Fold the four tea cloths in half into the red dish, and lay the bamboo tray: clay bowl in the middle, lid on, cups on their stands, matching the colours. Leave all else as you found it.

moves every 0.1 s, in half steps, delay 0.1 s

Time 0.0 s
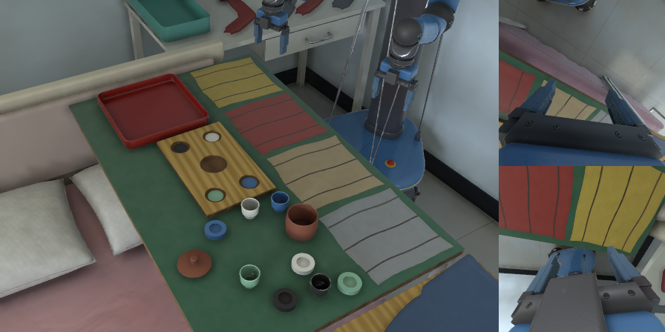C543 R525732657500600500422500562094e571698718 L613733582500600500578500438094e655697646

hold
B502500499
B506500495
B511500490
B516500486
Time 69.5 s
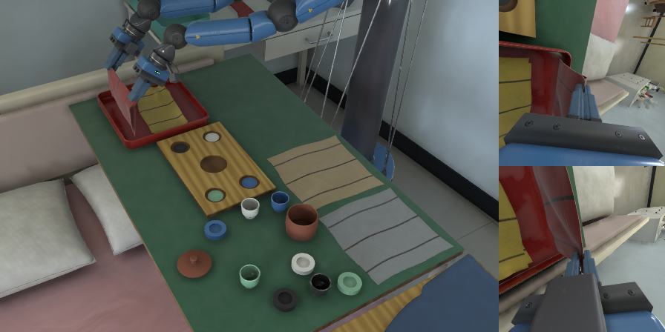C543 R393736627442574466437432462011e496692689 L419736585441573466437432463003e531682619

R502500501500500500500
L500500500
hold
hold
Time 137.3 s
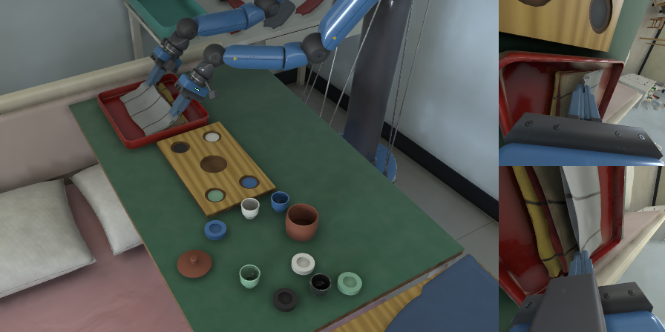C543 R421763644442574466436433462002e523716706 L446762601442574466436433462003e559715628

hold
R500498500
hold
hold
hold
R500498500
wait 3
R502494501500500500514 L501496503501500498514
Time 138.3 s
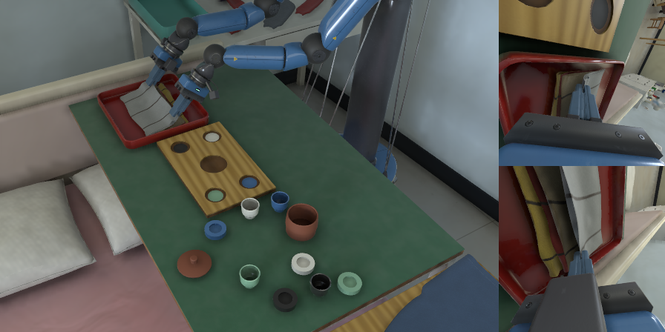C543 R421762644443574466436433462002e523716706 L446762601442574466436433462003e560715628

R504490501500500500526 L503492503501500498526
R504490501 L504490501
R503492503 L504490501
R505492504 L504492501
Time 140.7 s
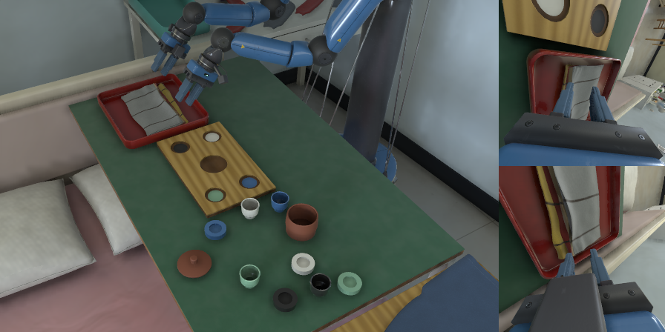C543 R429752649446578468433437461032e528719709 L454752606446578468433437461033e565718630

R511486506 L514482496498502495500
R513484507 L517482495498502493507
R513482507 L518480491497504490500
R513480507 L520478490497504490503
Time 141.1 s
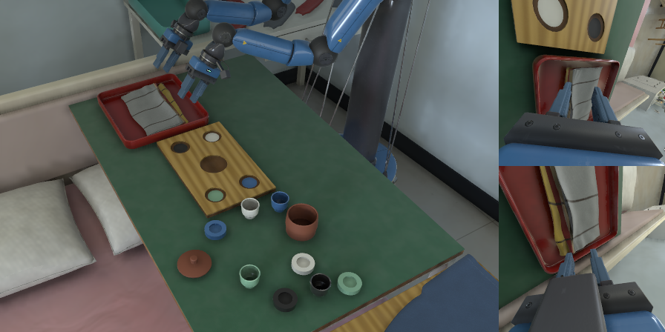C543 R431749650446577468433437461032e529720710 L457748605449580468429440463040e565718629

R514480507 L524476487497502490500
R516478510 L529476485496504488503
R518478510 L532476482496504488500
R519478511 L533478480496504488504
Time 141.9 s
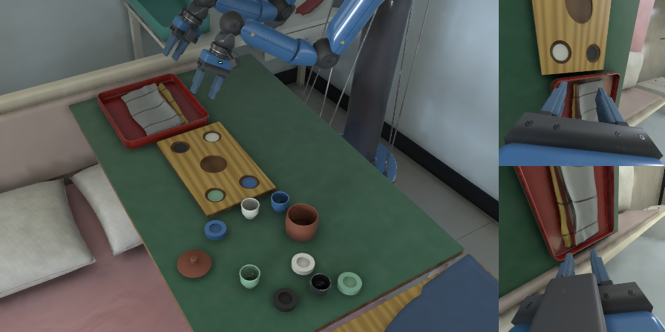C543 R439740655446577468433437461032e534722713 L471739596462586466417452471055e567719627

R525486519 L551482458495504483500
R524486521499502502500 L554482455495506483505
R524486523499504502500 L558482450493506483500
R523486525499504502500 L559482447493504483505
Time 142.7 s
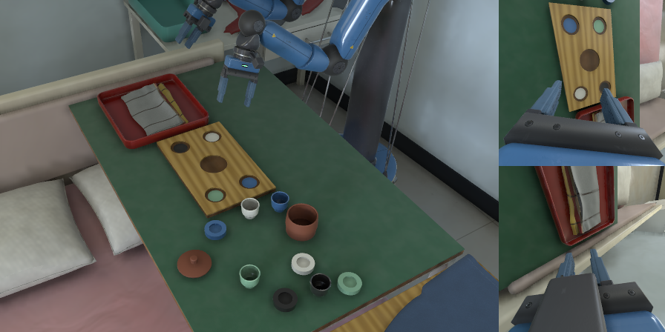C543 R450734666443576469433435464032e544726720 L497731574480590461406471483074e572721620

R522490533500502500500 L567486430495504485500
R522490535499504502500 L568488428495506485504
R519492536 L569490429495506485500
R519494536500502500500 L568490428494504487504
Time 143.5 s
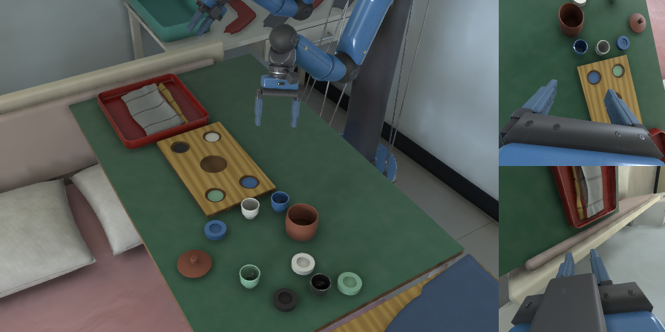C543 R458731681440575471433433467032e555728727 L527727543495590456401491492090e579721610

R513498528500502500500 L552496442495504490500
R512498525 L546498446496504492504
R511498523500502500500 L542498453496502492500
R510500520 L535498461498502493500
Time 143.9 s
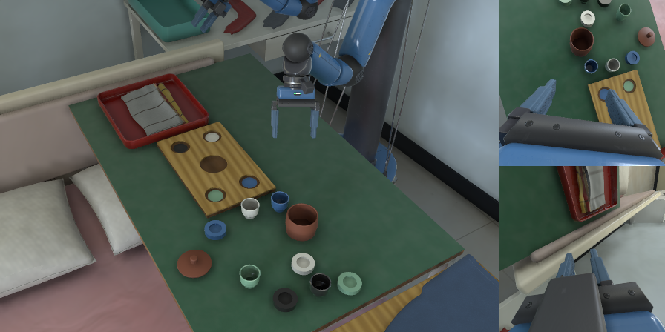C543 R461730687440574471433433468032e559728729 L538726530500589454400497495094e582721606

L521498478
R501500503 L506500494498500499500
hold
hold
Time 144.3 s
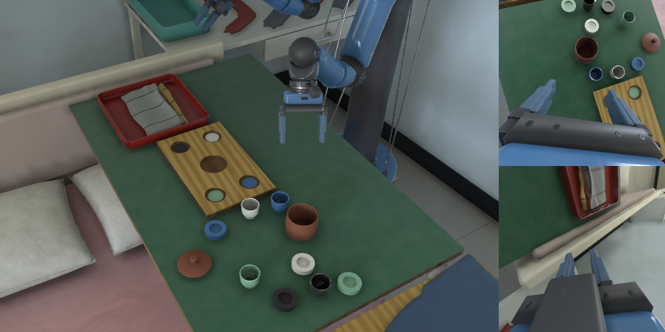C543 R462730689440574472432433469032e561728730 L542726526502588453400500495094e583720604

hold
hold
B500502499
B499509496
B497518492
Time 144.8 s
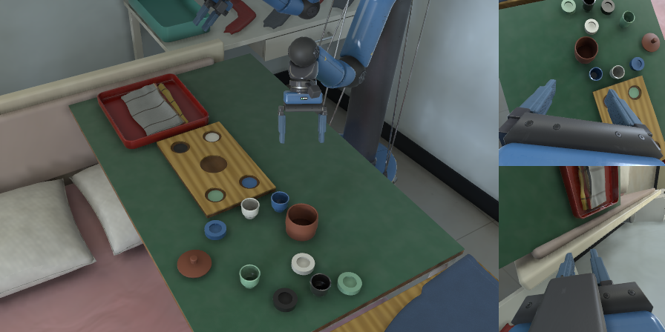C543 R462730689440575472432433469032e562728730 L541726526502588453400500495094e583720604

B495527488
B494535484
B494542481
B493546479
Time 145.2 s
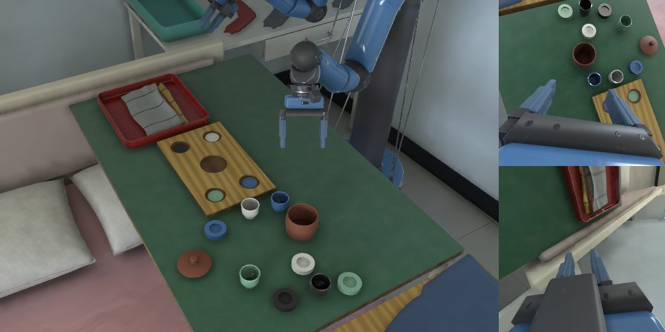C543 R468730685439575474431433471032e569728722 L542726519500588453400500499094e586720595

B493549478
B493550477
B493549477
B493546479
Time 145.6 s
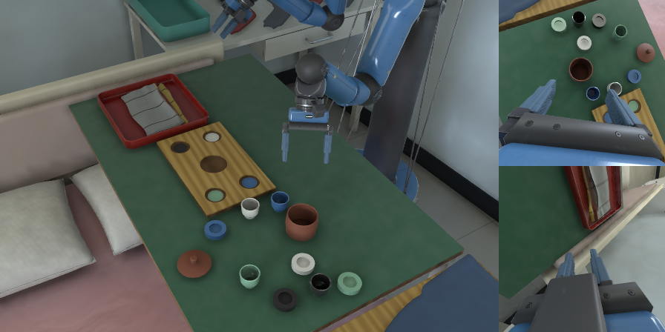C543 R480730676437574478430433476032e583728706 L542726505497588453400500506094e591720578

B494542481
L500498502 B495536483
B495528487
B497519491
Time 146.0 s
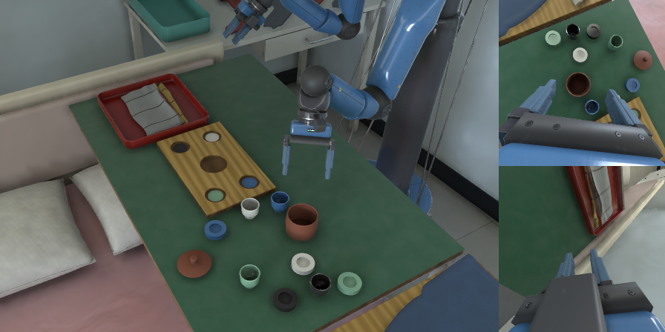C543 R490730667436574482428433480032e595728691 L542727492494588453401500512094e595720563

B498510495
hold
hold
hold
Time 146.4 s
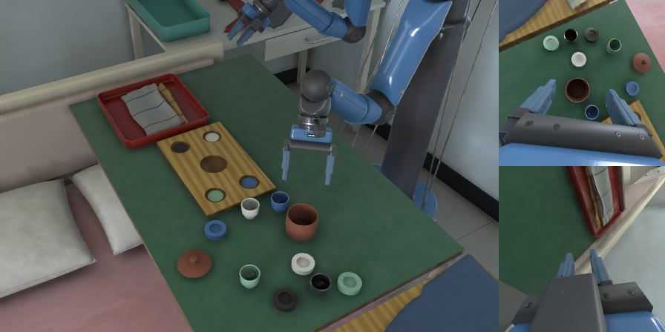C543 R493730664435575483428433481032e598728686 L541727489493588453401500513094e596720558

hold
hold
hold
R500508500e500508500 L500508500e500508500
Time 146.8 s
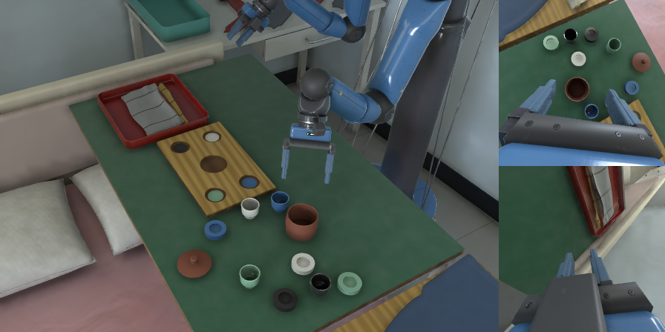C543 R493730665436575483428433481032e598728687 L541726490493588453401500513094e596720559

R500524502e500524500 L500522502e500524500
R500538502e502538500 L500538502e500538500
R500548500e504542501 L500548500e502544502
R500552498e506542501 L500552498e504544503
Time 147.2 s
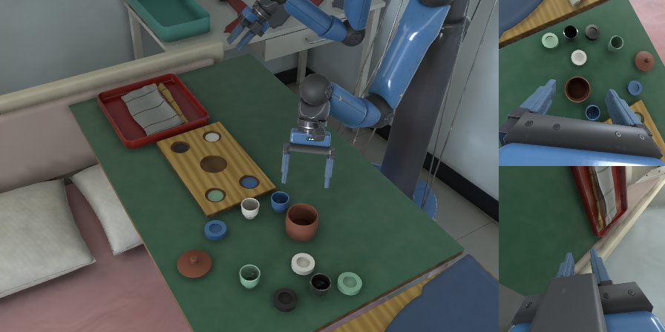C543 R493735665435574483428433481032e598733687 L541731490493588453401500513094e596725559

R500546500e504540501 L500546500e502542502
R500536500e500540500 L500536500e500540500
R500536500e498540500 L500536500e500540500
R500540500e500540500 L500538500e500540500
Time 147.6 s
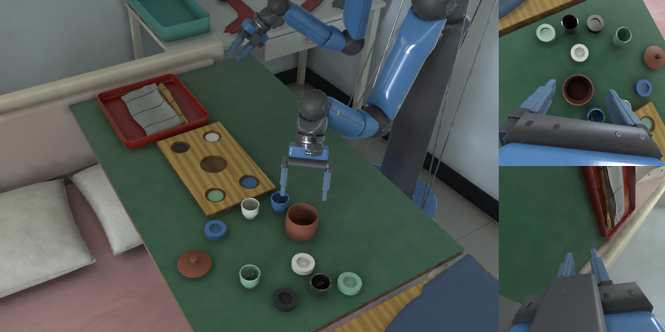C543 R493746665436575483428433481032e599742687 L541742490493588453401500513094e597734559

R500534500e498540500 L500534500e498538498
R500520500e492534499 L500520500e495532495
hold
hold
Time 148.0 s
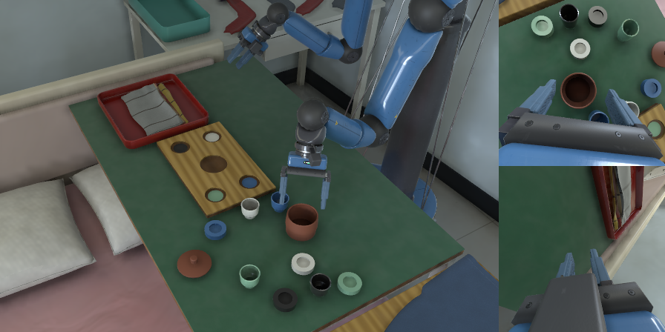C543 R493753665435574483428433481032e598751687 L541749489493588453401500513094e596743559

hold
L502502500
hold
L500502500
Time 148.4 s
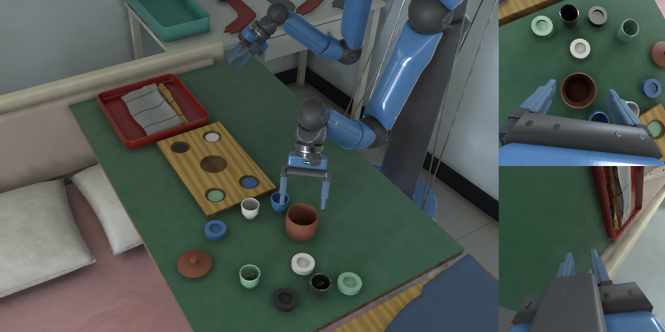C543 R493753665435574483428433481032e598751687 L541749490493588453401500513094e596743558

L500506498
L502510498
L503514496
L503516496
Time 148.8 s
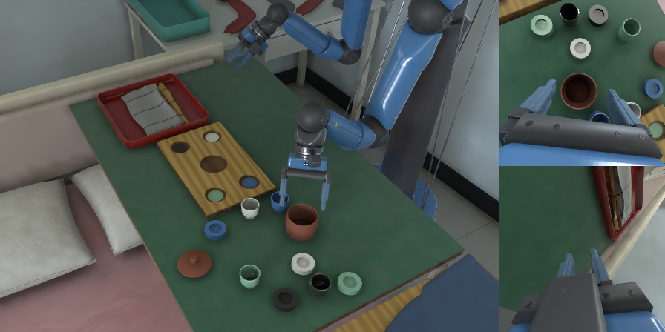C543 R493753665436575483428433481032e598751687 L541750489494588453401500513094e596743559

L503520496
L500522498
L500522500
L500524500
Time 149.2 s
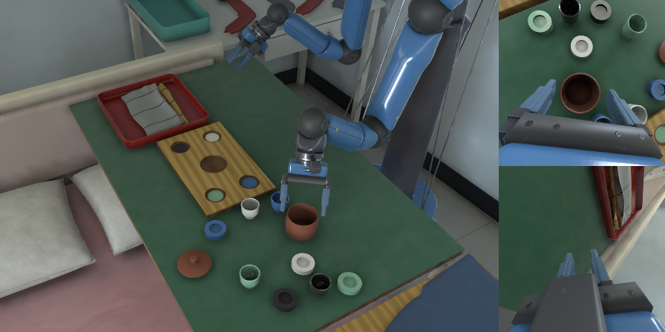C543 R493753665436575483428433481032e598751687 L542754488493588453401500513094e598744560

L500526500
L500526500
L500524500
L502522500
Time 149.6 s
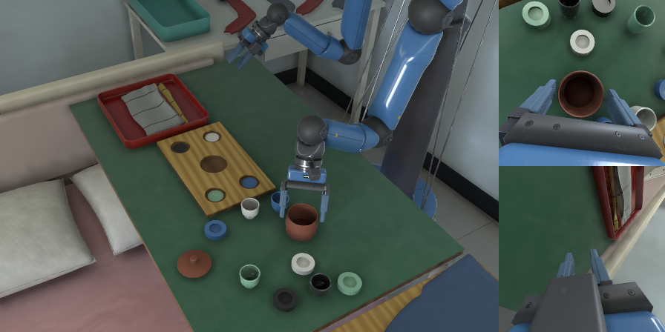C543 R493753665436575483428433481032e598751687 L542760488494588453401500513094e600745561

L500518500
L500514500
hold
hold
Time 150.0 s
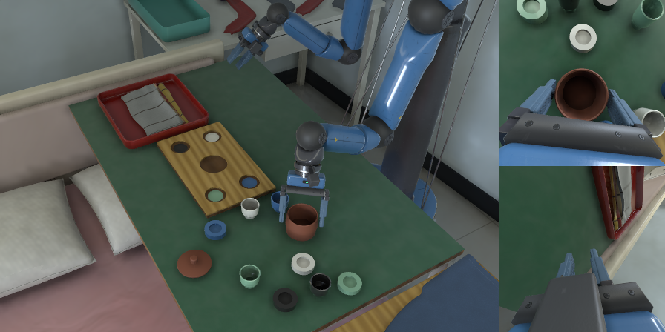C543 R493753665436575483428433481032e598751687 L542764488494588453401500513094e601746563

L500498500500498500493
hold
hold
hold
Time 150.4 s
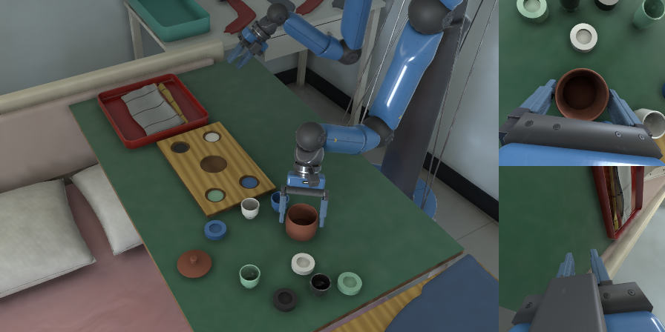C543 R493753665436575483428433481032e598751687 L542765488494588453401500513093e601746563

L500500500500502500493
hold
hold
hold
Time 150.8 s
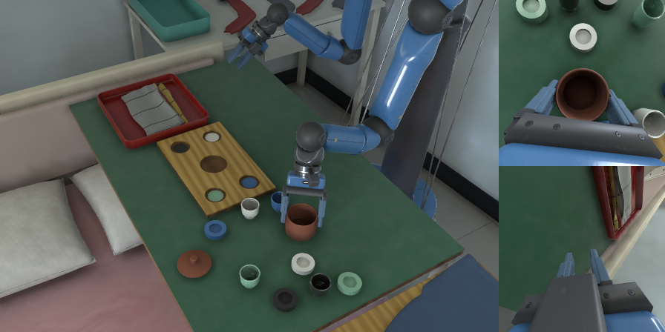C543 R493753665436575483428433481032e598751687 L542765488494588453401500513085e601746563

L500500500500500500493
hold
L498500502
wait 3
L500494500
L500490500
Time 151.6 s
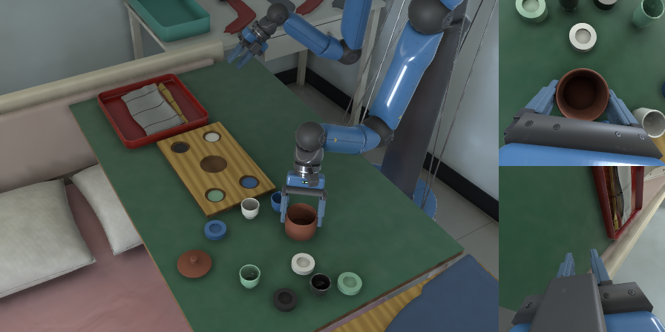C543 R493753665435575483428433481032e598751687 L541765489494588453401500513085e601746563

L500484500
L500482500
L500480500
L500478500
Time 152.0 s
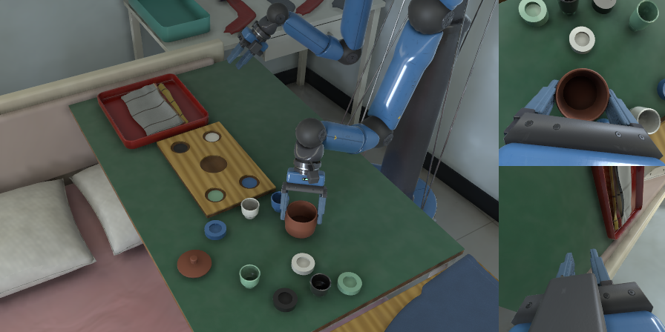C543 R493753665436575483428433481032e598751687 L541761489494588453401500513085e600745562

L500478500
L500476502
L497474504500502500500
L495472505500504500500
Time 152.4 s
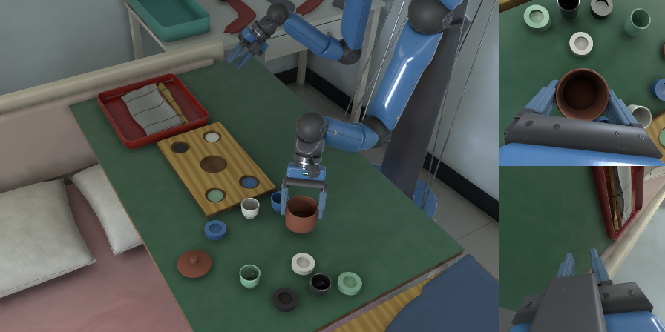C543 R493753665436575483428433481032e598751687 L541757489494588453401500514085e599744561

L490468511500506500500
L485466516500508500500
L479470521500508500500
L474478524500508500500
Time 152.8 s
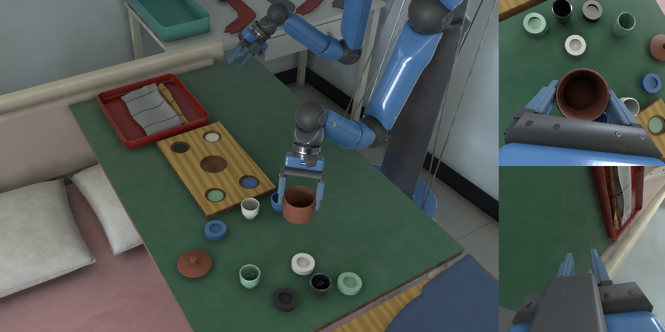C543 R493753665436575483428433481032e598751687 L538750491491588454402500519085e596743559

L469488528500512500500
L466496533500518500500
L460498538500520500500
L451496543500520500500
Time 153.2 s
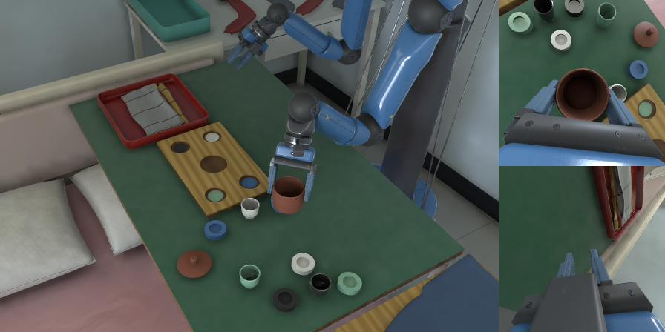C543 R493753665436575483428433481032e598751687 L531748498486588455404500529085e593742561

L446496546500520500500
L442498550500520500500
L439498553500522500500
L439498555502522502500
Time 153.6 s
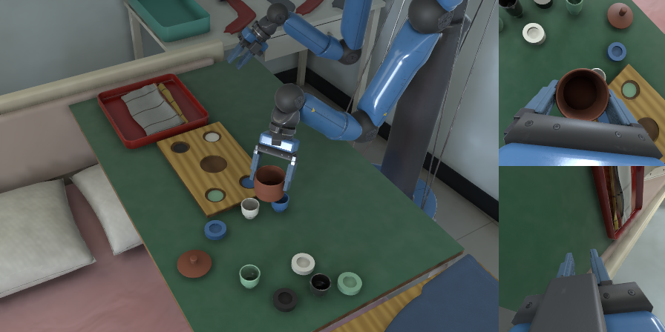C543 R493753665436575483428433481032e598751687 L519748509480588457410501544085e589742563

L441498556502520502500
L443498554500520500500
L447498554500522500500
L449498553500522500500
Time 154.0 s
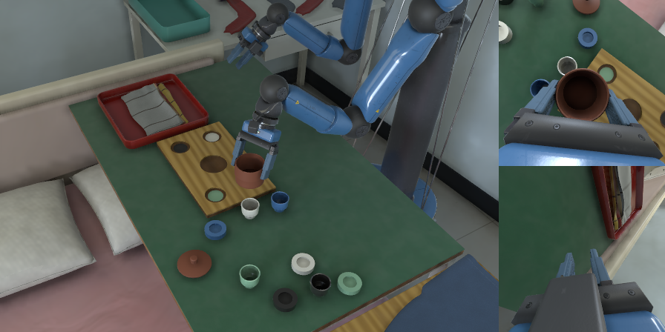C543 R493753665436575483428433481032e598751687 L505748521473588462418500558085e584740566

L451500553500520500500
L451504555500518500500
L451504553500518502500
L453506551500520502500
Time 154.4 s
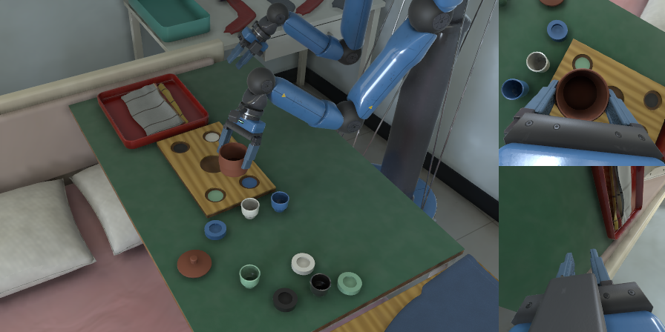C543 R493753665436575483428433481032e598751687 L494748533468588466428501569085e580738570

L458508550502520500500
L465508545502518500500
L470506534500516502500
L477508529500516500500
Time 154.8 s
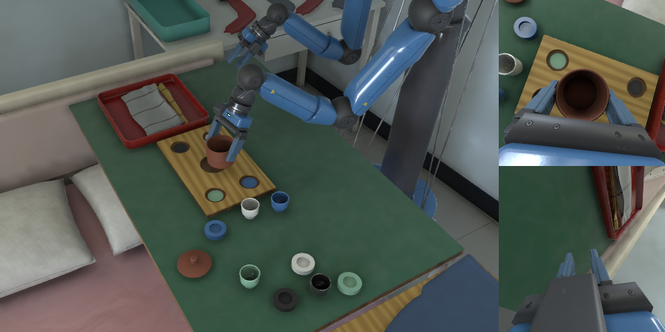C543 R493753665436575483428433481032e598751687 L485750543463588471439500579085e576736573

L482508522500514500500
L488510514500508500500
L492510511500506500500
L495510509500504502500
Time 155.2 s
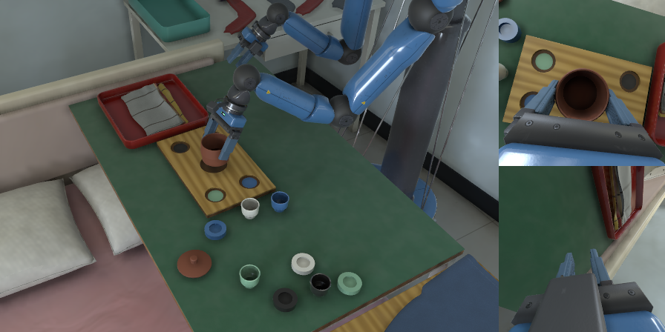C543 R493753665436575483428433481032e598751687 L481753547461589474446500584085e575736574

L495510507500502502500
L495510505500502500500
L497510504500504500500
L499510504
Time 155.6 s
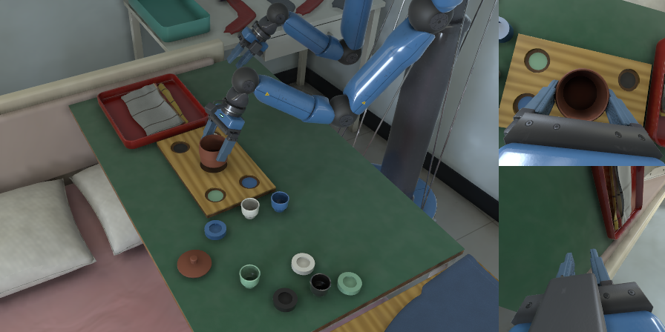C543 R493753665436575483428433481032e598751687 L480755549460588475448500585085e576736575

L500510502500502500500
L500506500
L500502500
hold
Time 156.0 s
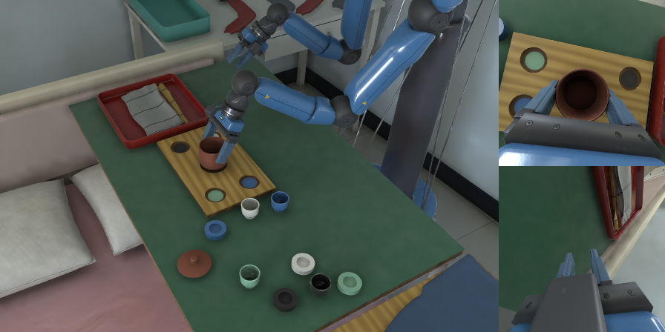C543 R493753665436575483428433481032e598751687 L480757549460588476449500586085e577737575

hold
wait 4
L502496500
hold
hold
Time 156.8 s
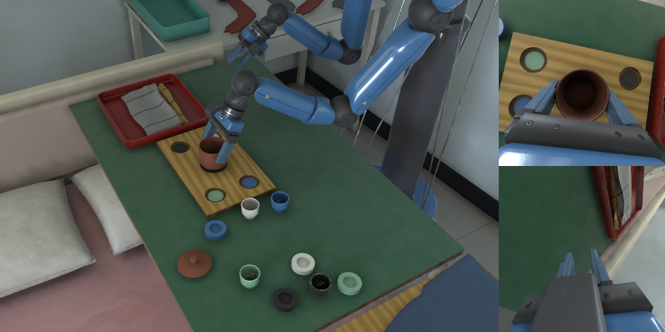C543 R493753665436575483428433481032e598751687 L480757549460588476449500586085e577737575

hold
L500502500
L500504500
L502504500
L502504500
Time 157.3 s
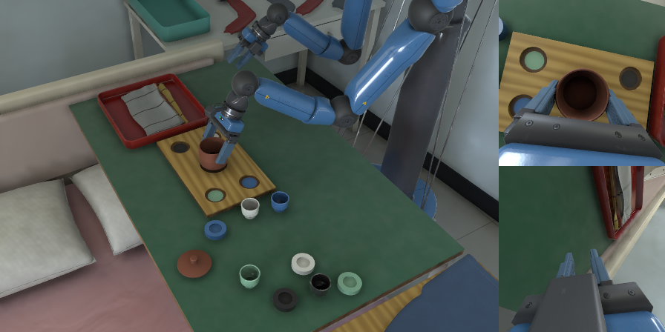C543 R493753665436575483428433481032e598751687 L480758549460588476449500586085e577737575

L502506500
L500508500
L500506500
L500506500
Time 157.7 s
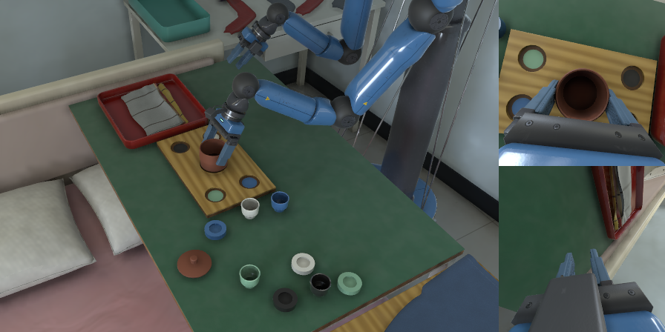C543 R493753665436575483428433481032e598751687 L480760549460588476449500586085e577737575

L500506502
L502506502
L502504500
L502504500
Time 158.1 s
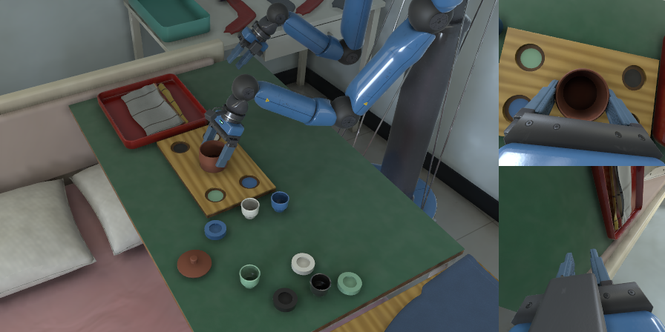C543 R493753665436575483428433481032e598751687 L480761549460588476449500586085e578737575

hold
hold
L500502500500500498510
hold
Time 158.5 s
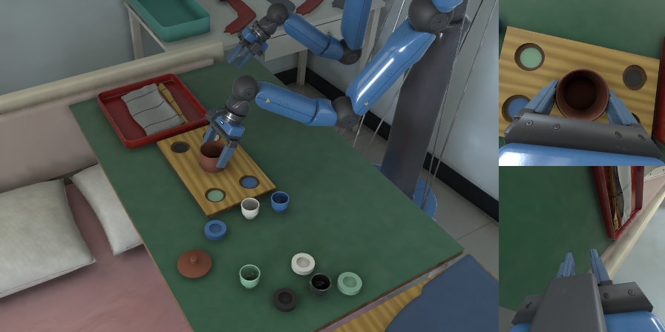C543 R493753665435574483428433481032e598751687 L480762549459588476449500586085e578738575

L500502500500500500500
L500500500
L502490500
L502480500
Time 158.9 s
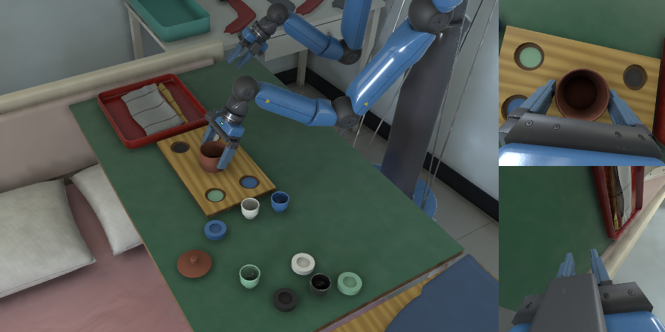C543 R493753665436575483428433481032e598751687 L480762549460588476449500586094e578738575

L502474500
L502470502
L502466500
L502464498
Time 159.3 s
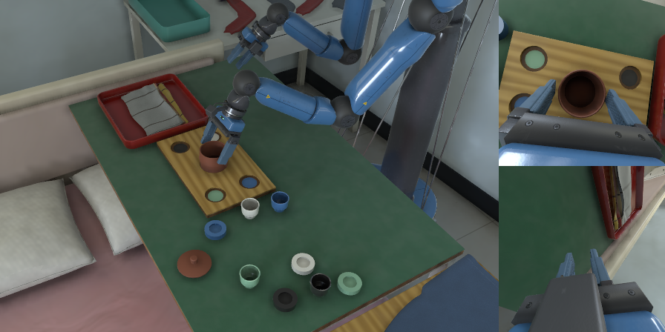C543 R493753665435575483428433481032e598751687 L481757550460588476449500586094e577737575

L502466498500498502500
L503470496
L501474496
L501478496498498500500
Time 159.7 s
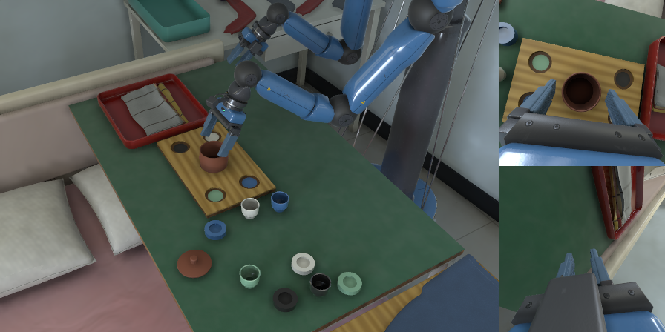C543 R493753665436575483428433481032e598751687 L481749549459588475448500586094e575736574

hold
L500496500
hold
hold
L500500484500498502497
